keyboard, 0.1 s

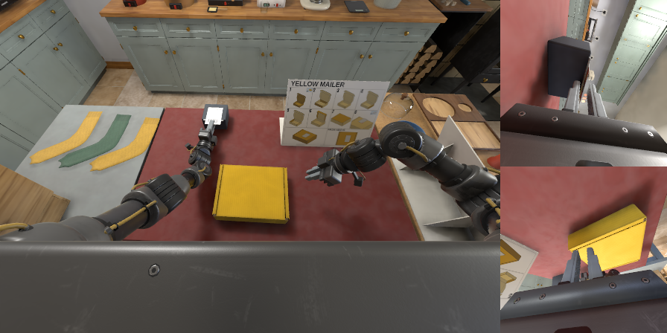R 219 604 312, -47 87 15, -33 -1 -95, 14. L -185 680 628, 15 0 99, 0 -100 0, 16. Base. Head 0 60. Camera 754, 0 87 50, 100 0 0

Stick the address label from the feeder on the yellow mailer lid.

L> d1 w1
